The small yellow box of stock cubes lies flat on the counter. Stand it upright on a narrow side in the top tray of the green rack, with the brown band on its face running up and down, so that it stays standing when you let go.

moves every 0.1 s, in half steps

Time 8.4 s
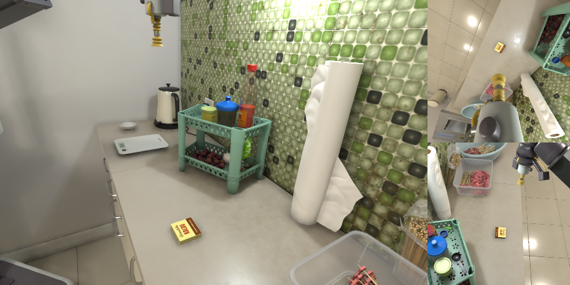C524 R477506374500600500525500597040e454467376

hold
R504518499500504500500
R510544500500510500500
R516572498500518500500
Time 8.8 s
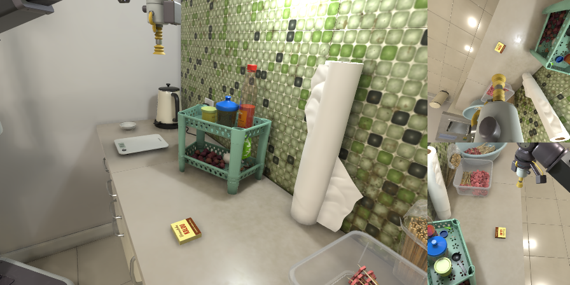C524 R478511374500600500529500596040e455470376

R520588497500522500500
R520600497500524500500
R522606497500526500500
R522612499500526500500
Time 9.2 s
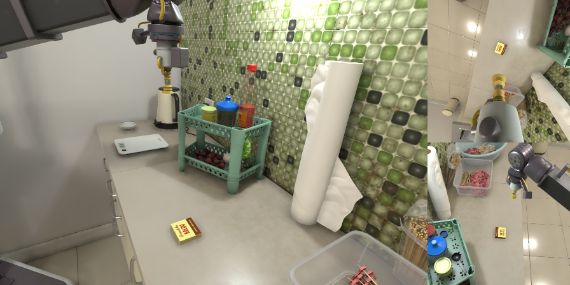C524 R483531374500600500545500589040e458486375

R522612497500528500500
R520610497500526500500
R518610498500528498500
R518612498500526498500
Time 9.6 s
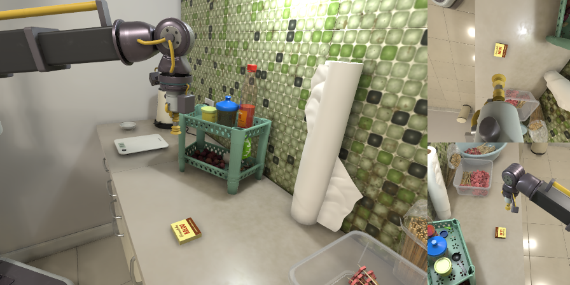C524 R486553373500600500561500579040e461505375

R516612498500528500500
R516612498500526500500
R514610499500526500500
R512612499500526500500
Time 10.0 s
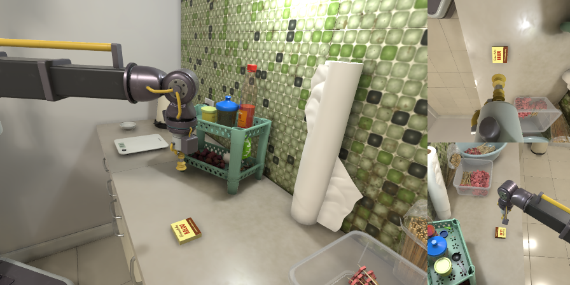C524 R489575373500600500574500567040e464525375

R512610499500526500500
R510602500500524500500
R508592500500522500500
R504580499500518500500
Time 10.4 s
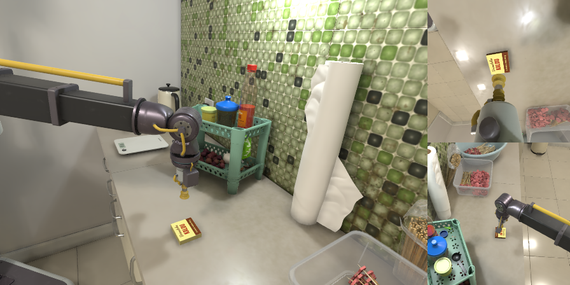C524 R491595373500600500584501554040e467543375

R504566499500512498500
R502546500
hold
R500504500
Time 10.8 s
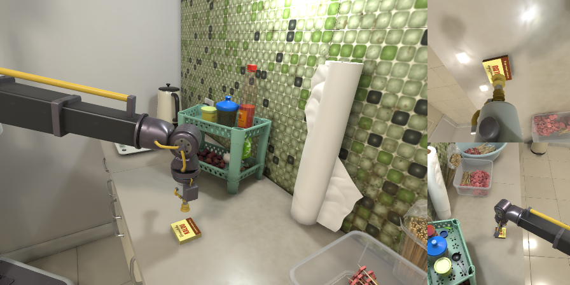C524 R492603373500600500586500551040e467551375

hold
hold
R498520499
R495540497500502500500
R493552496
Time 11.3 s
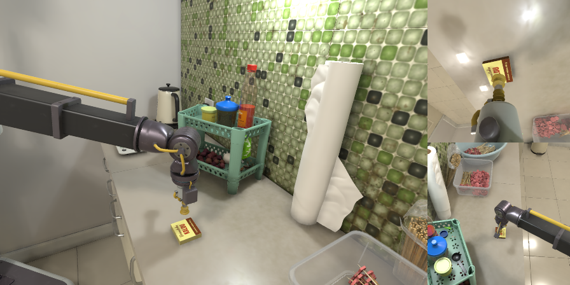C524 R491606372500600500586500551040e467554374

R493548498500502502460
R496538499
R500528498
R500516498
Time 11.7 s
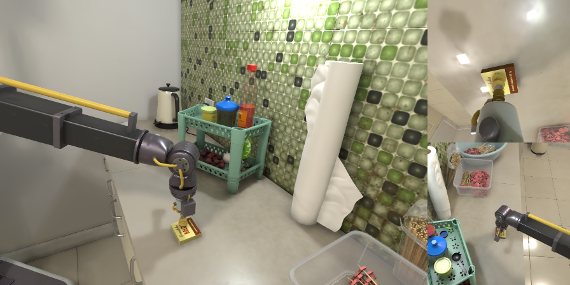C524 R491614372500600500586501550000e466561374

R500508500
hold
hold
R500478502512506499500
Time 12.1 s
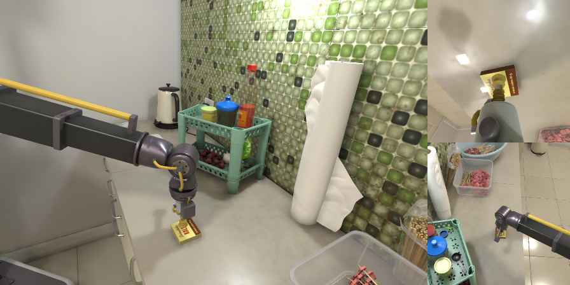C524 R490615372500600500586500550000e466562374

R501454506522512499500
R501432506531516499500
R504424509532518498500
R505420511536520497500
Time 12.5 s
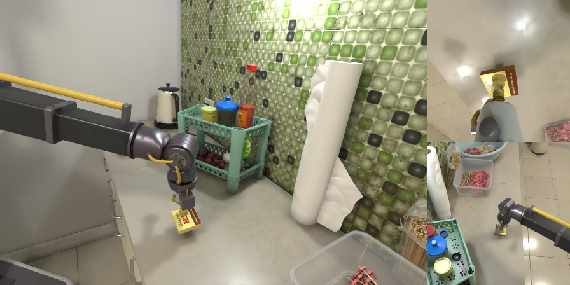C524 R491604373501598518591491541000e466553367

R506422515536520497500
R504422517537520499500
R505424521537518499500
R506424525537520499500
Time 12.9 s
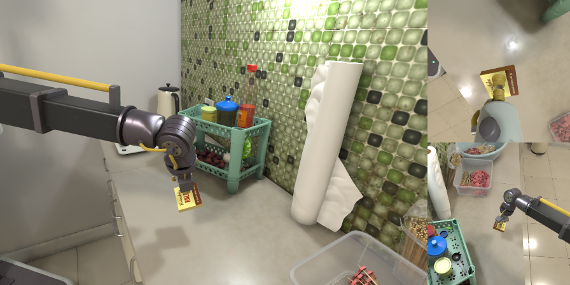C524 R492589377506591541595482525000e464542361

R508426525536520497500
R509428529536520497500
R511426534538518497500
R510430539537518499500
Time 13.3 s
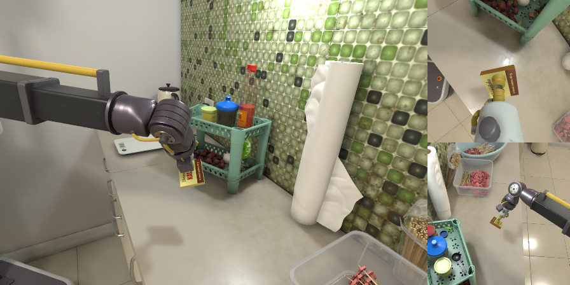C524 R494574382514578560597477507000e462535358

R510432541537520499500
R511436543536520497500
R514438546536520497500
R515440552536518497500
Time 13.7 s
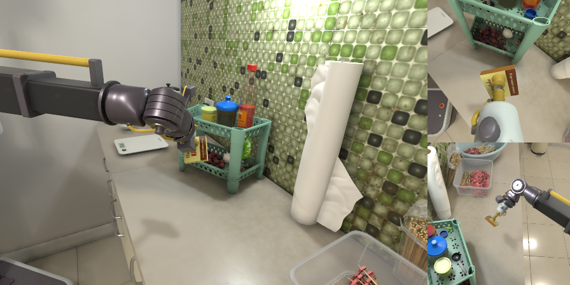C524 R496561391524561575596476488000e460531359

R518442553537520499500
R519446557536520497500
R521452559536520497500
R524458562536520497500
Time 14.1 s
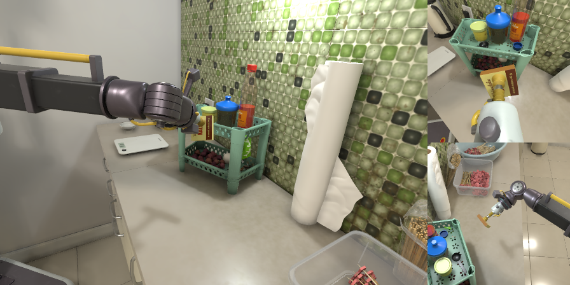C524 R499551402535541584593480470000e458530365

R529464565537520499500
R533472566537520499500
R535482567538518497500
R537492567536518497500
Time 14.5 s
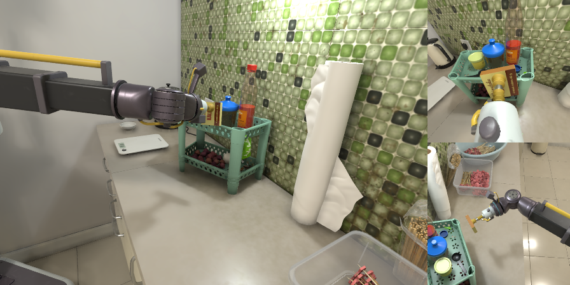C524 R505545415547519586588489454000e458535375

R539500566534518498500
R537508559529516499500
R533512549520512499500
R519508528510506500500
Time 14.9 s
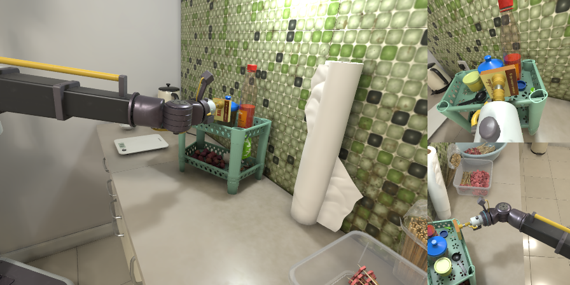C524 R512546427556502583583499444000e461543386

R507504513
hold
R500498500500500500500
hold
hold
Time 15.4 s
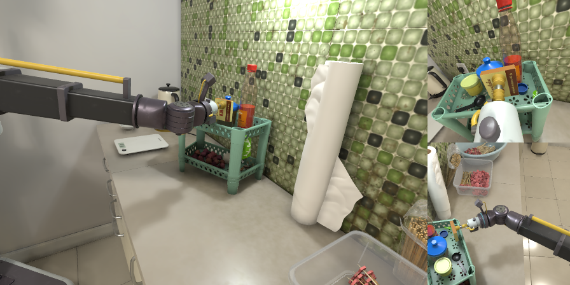C524 R514546428557500582582499443000e461544388

R502514501500502500500
R503528505
R505540505
R503542503500502500500
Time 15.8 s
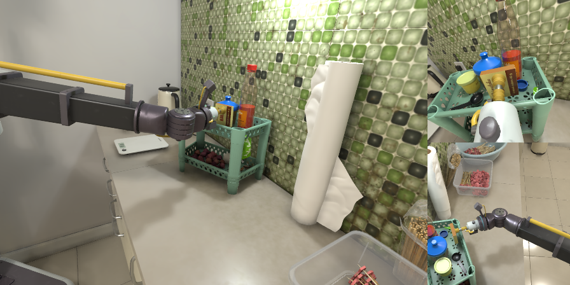C524 R514552429557500582582499443000e462547389

R502538501
R500530502
R500520500
R500514500
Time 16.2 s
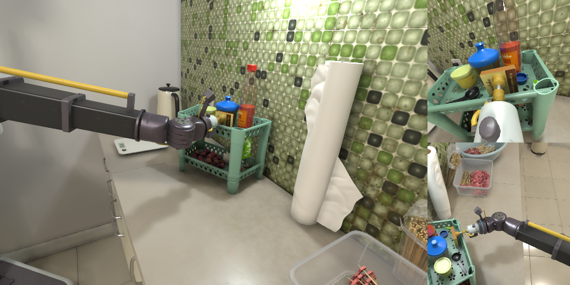C524 R514557429558500581581500442000e462553389

R500508500
R500504500
hold
hold
R500502500500500500530
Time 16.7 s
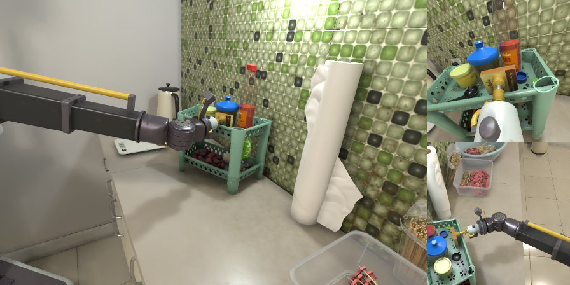C524 R514558429558500581581500442000e462554389

hold
hold
hold
hold
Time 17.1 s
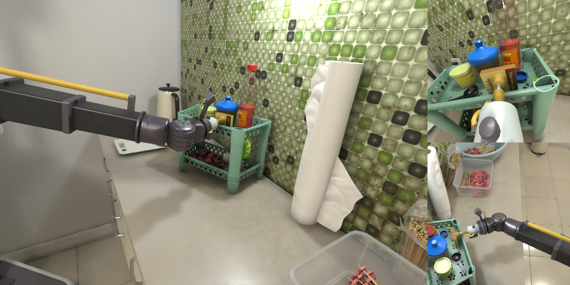C524 R514558429558500581581500442040e462554389

hold
R498498499
R497498495
R493494489
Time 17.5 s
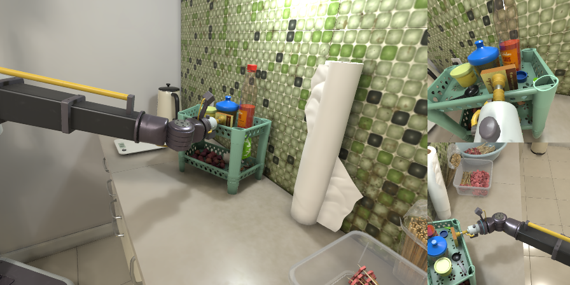C524 R514558428558500581581500442040e461554389

R488486484
R479476472
R469466458
R461460444
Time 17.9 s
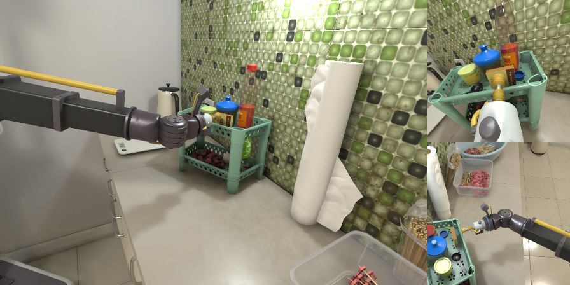C524 R509553422558500581581500442040e458550384

R455458435
R455462437
R460472446
R472482464
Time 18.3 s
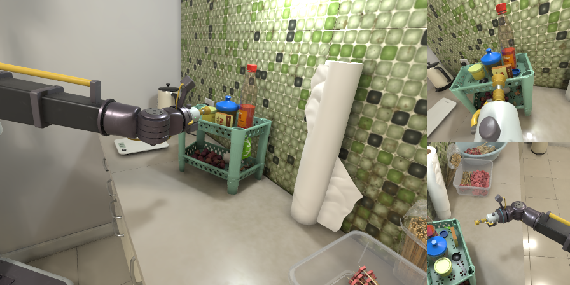C524 R501546411558500581581500442040e449544374

R487490483
hold
hold
hold
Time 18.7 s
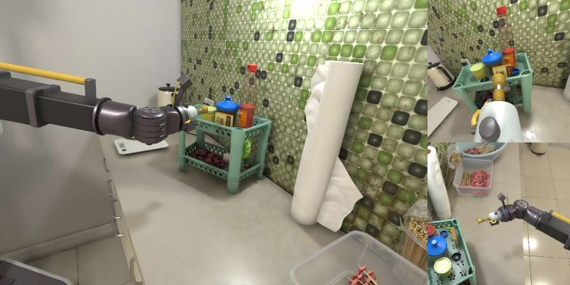C524 R501546409558500581581500442040e448543372

hold
hold
hold
hold
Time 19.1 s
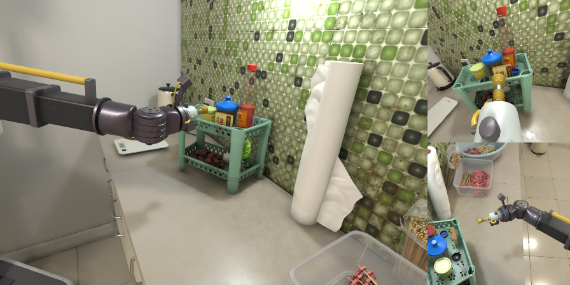C524 R501546409558500581581500442040e448543372

hold
hold
hold
hold
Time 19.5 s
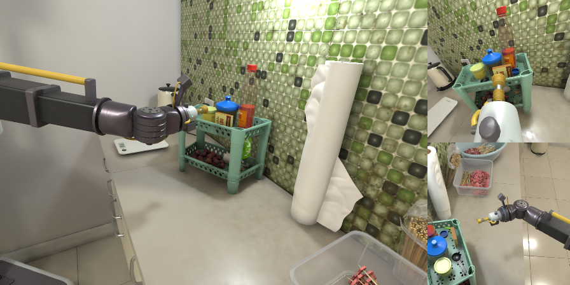C524 R501546409558500581581500442040e448543372

done
